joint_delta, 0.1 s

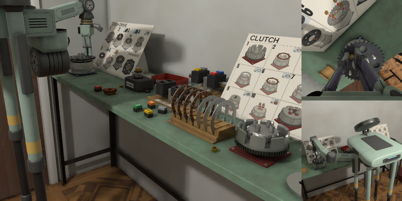R joints -94 105 79 81 77 103 51, 575 444 112, 0 0 -100, -65 -76 0, 13. Torso joints 591. Base. Camera -90 -1032 356, 57 76 -31, 81 -59 1

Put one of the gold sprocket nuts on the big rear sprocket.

R497505508504493492803487 T501 B500500500
